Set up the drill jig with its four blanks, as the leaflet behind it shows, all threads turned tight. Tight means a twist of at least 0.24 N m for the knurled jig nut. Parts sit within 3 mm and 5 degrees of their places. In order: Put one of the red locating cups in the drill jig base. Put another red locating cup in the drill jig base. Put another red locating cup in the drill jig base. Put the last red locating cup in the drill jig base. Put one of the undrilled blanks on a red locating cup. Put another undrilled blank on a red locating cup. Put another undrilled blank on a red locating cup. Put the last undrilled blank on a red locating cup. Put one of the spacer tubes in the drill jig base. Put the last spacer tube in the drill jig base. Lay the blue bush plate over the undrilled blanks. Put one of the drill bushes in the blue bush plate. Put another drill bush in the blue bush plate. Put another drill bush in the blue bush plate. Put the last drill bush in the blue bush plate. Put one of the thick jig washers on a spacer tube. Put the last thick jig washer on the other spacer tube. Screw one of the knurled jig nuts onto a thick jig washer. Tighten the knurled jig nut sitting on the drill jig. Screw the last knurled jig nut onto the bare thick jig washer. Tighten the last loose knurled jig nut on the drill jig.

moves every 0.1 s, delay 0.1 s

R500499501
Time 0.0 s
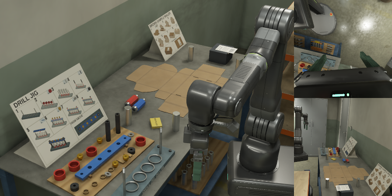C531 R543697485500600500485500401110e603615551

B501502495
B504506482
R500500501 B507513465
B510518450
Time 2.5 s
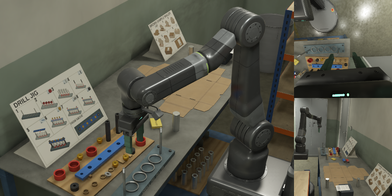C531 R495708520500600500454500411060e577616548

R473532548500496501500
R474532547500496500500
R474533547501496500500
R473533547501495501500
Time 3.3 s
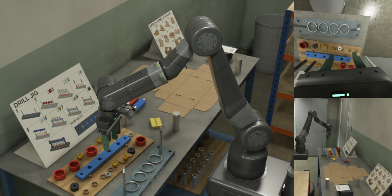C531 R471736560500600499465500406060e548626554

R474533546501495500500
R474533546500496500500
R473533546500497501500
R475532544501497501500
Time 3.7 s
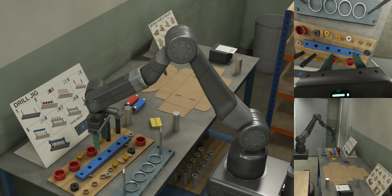C531 R459751579501600499472500404060e532637562

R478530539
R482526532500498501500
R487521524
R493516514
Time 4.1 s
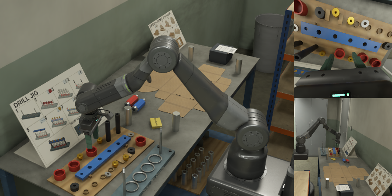C531 R449764596500600500475500403060e520650571

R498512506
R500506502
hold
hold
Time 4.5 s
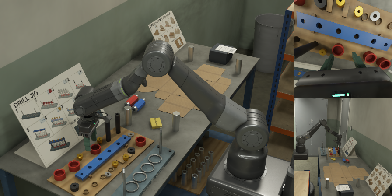C531 R447770600500600500476500403060e516655574

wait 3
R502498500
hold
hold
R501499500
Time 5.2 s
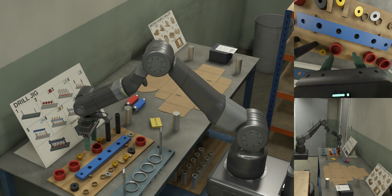C531 R447769600500600500476500403060e516655574

hold
R502499500500503500500
R504497503500516500500
R507494506500531500500
R508493507500541500500
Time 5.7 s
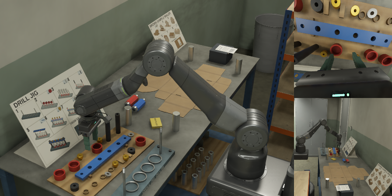C531 R448769601500600500461500408060e517654574

R508494507500544500500
R509496508500540500500
R509498509500533500500
R507503506500519500500
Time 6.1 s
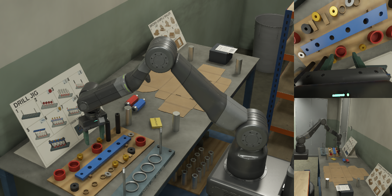C531 R451767604500600500416500446060e519652576

R504508503500507500500
R502507501
hold
hold
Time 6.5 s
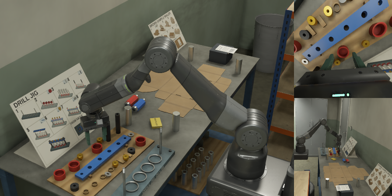C531 R452769605500600500410500456060e519652577

R501509500
R501520500
R501524500
R501519500
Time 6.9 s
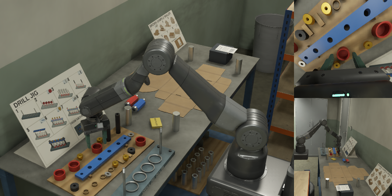C531 R452775605500600500410500456060e517655577

R502510500
hold
hold
R501499500500500500472
hold
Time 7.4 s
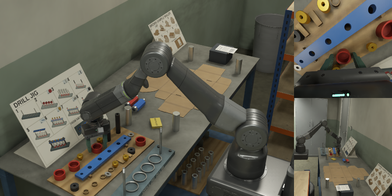C531 R452779605500600500410500456060e515657577

hold
hold
hold
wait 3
R501490500
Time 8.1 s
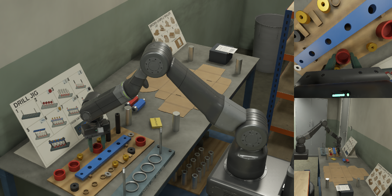C531 R452779605500600500410500456044e515658577

R504480498
R515470492500499500500
R528468484500498500500
R541474476500496500500
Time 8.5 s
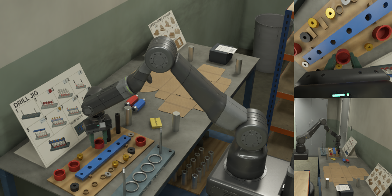C531 R456770603500600500411500455044e519652576

R549484470500495499500
R553493468500494499500
R554498467500494500500
R555501468500494500500
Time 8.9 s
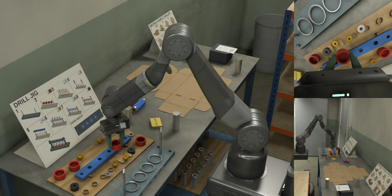C531 R477764591500600500414500448044e532637569

R553503468500495499500
R549505471499496499500
R543505475499496500500
R534506480
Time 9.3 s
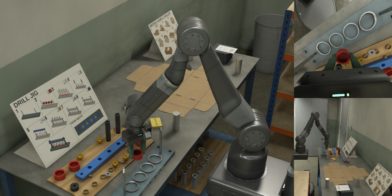C531 R498766578500600500418500443044e543629562

R524507485500499500500
R513509492
R505510498
hold
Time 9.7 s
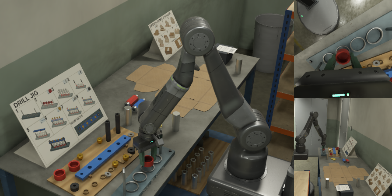C531 R507770573500600500419500441044e546628558

R501502500
hold
hold
R500504501
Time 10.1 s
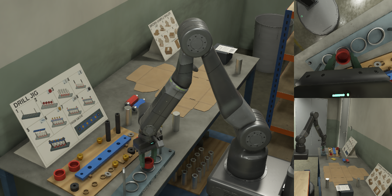C531 R507771573500600500419500441044e544629558

R500508502
R500509501
R501506501
R501505500
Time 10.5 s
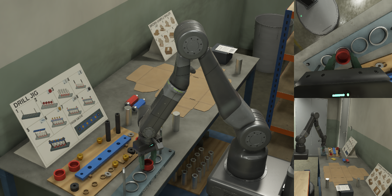C531 R507774573500600500419500441044e541630558

R501505500
R501504500
hold
hold
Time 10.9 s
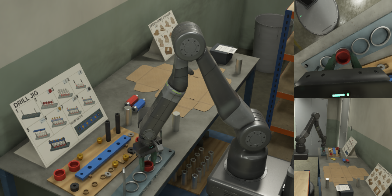C531 R507776573500600500419500441044e539632558

hold
R501500500500500500510
hold
hold
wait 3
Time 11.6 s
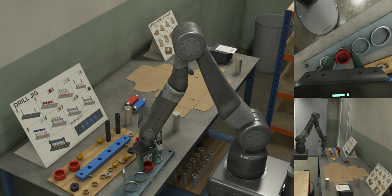C531 R507776573500600500419500441054e539632558

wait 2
R501489500
R500477502500499500500
R499470514500495500500
R497471529500490500500
R493480547500481500500
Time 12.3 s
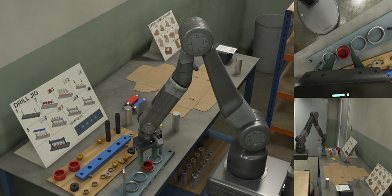C531 R506768575500600500421500439054e546627560

R490491560500474500506
R489501566500471500500
R490506564501471500500
R492509555501478500500
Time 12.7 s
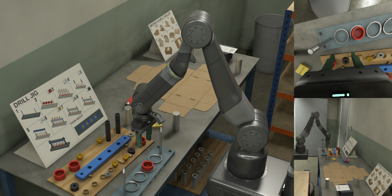C531 R502763598500600499446499416054e547628573

R494510542501486500500
R496511526501493500500
R498510512
R500507503
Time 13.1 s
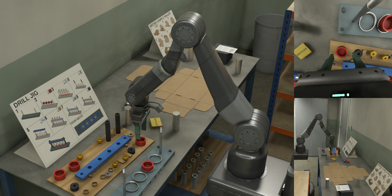C531 R499767617500600500467500406060e541633584

hold
R501500500500500500500
hold
hold
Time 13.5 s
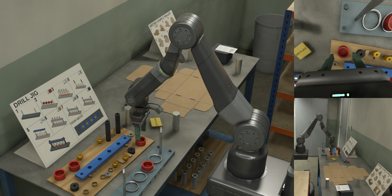C531 R499769618500600500467500405060e540634585

R501509499
R501519499
R500521499
R501516500
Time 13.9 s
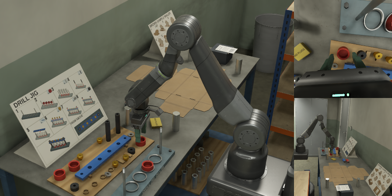C531 R499773618500600500467500406060e537637586

R501509500
hold
hold
R501499500500500500472
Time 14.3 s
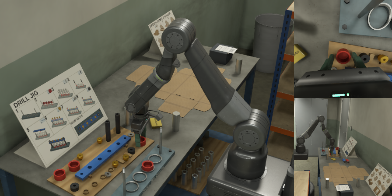C531 R499778618500600500467500406060e534640587

hold
hold
R500499499
hold
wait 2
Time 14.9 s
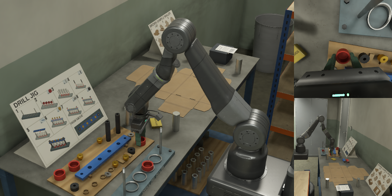C531 R499778617500600500467500406045e534640587

hold
R502492498500499500500
R504483494500496500500
R510478482500486500500
R516477469500475500500
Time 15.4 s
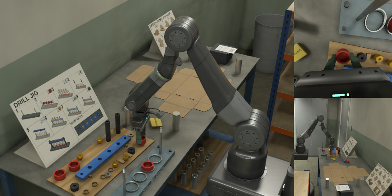C531 R500774616500600500472500404045e536637585

R520478460500465500500
R522482456500460500500
R523487456499462500500
R521493460499467500500
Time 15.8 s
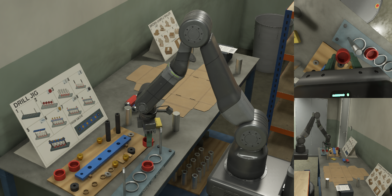C531 R508766599500600501523501403045e547628575

R516503469500477500500
R511513479500487499500
R506516490499494499500
R503513497
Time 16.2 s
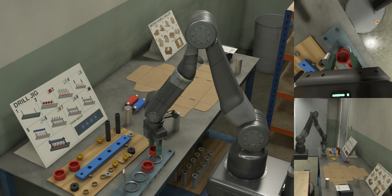C531 R514768587501600501551500414045e550626567

R501507500
hold
hold
hold
R501503500
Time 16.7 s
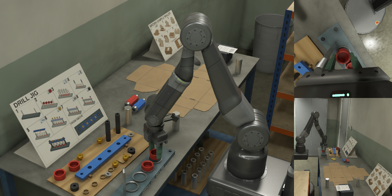C531 R514771587501600500552499414045e546628567

R501506500
R500507500
R500506500
R501505499
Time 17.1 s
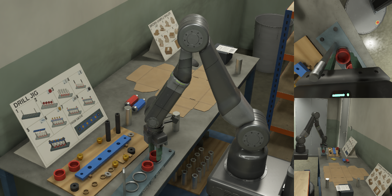C531 R514773587501600500552499414045e544629567

R501505499
R501503500
hold
hold
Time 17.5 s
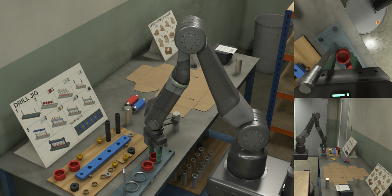C531 R514775587501600500552499414045e542630568

hold
R501499500501500501510
hold
R501500500500500500500
R501500500
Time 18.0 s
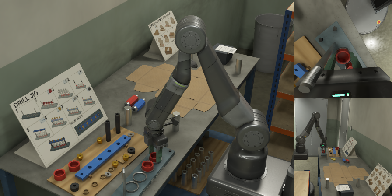C531 R514775587500600501551500414045e542630567

hold
hold
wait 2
R501491500
R499483500
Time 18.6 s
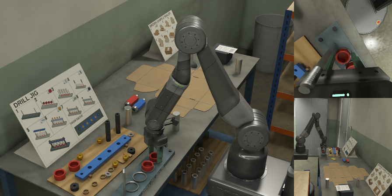C531 R514775587500600500552500414055e542630567

R489481499500501500500
R476484497500502500500
R458488495500504500500
R444491493500506500505
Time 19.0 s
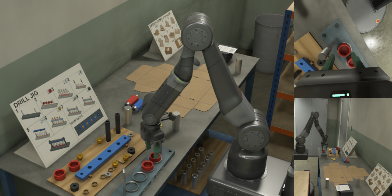C531 R509768586500600500550500414055e546627566

R436495493500508500500
R435497493500509501500
R435498493500510501500
R435498492500510501500
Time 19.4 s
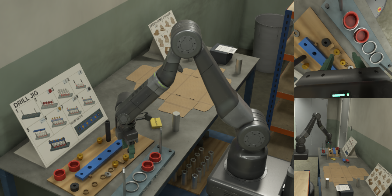C531 R483766583501600500540500409060e537634564

R435499492500510501500
R436500492500509501500
R439500493500508501500
R443501493500507501500
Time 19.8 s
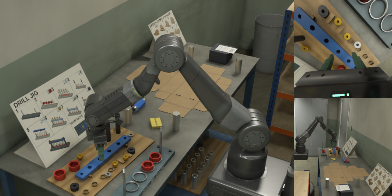C531 R455766579501600501527500404060e523646562

R453503495499505501500
R465504497
R480506499500501501500
R491507499
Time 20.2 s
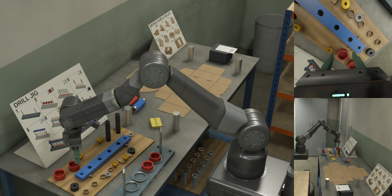C531 R435767577501600500520500402060e512660561

R498505500
hold
hold
hold
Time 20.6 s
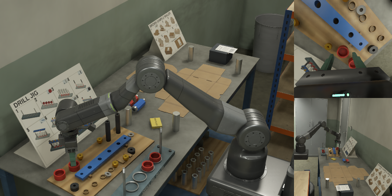C531 R432770576500600500519500402060e510663561

R502508500
R502518500
R501521500
R501516500
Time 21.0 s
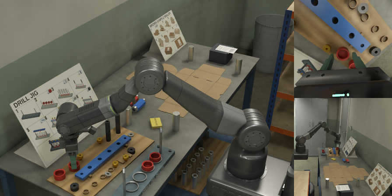C531 R432775576500600500519500402060e509664561

R501509500
hold
hold
R501499501500500500472
hold
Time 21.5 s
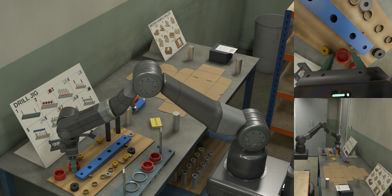C531 R432778576500600500519500402060e507667561

hold
hold
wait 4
R503489500
R506479499
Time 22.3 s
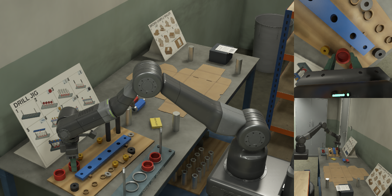C531 R432778576500600500519500402045e507667561

R519472495
R534473491500499500500
R549481487500498500500
R559491485500497500500
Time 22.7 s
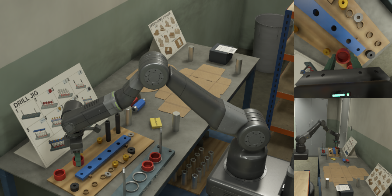C531 R439769574500600500520500402045e514656560

R563497484500497499500
R563497484500498499500
R563498484500498499500
R563498485499497500500
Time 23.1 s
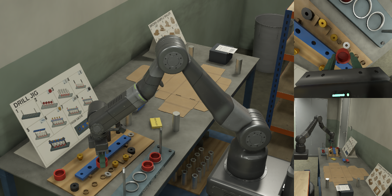C531 R465766568500600501523501403045e528641556

R560499485499497500500
R555500486
R544503489500499499500
R533507492
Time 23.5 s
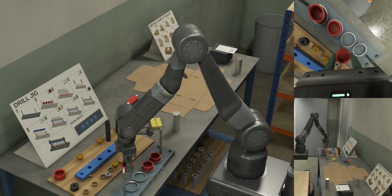C531 R490766562499600500527500404045e541631553

R519510496
R508511499
R502507500
hold
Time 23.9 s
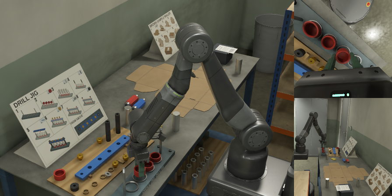C531 R499770559500600500527500404045e542630551

hold
hold
R501503500
R501507500
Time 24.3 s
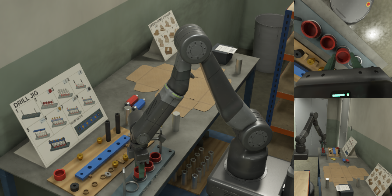C531 R499771559500600500527500404045e542631551

R501507501
R500505501
R501505500
R501505500
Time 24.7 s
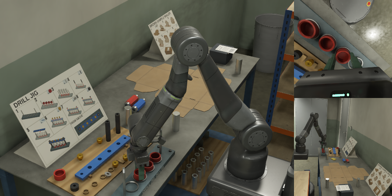C531 R499774559500600500527500404045e539632550

R501503500
hold
hold
R501500500500500501510
R501500500500500501509
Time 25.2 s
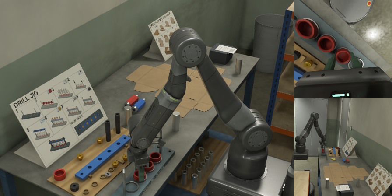C531 R499775559500600500527500404045e538633550

hold
hold
hold
R501499501
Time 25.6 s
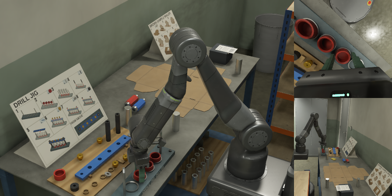C531 R499776559500600500527500404055e538633550

hold
hold
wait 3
R501491500
R499483500
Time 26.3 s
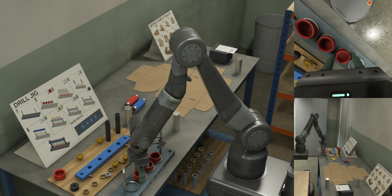C531 R499775559500600500527500404054e538633550

R491481501
R479484502
R462488503
R448491504500500500506
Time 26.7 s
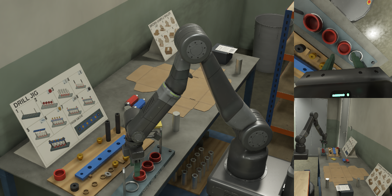C531 R492768560499600500527500404054e542631551

R439494504
R437496504
R437498504500500500500
R437498504
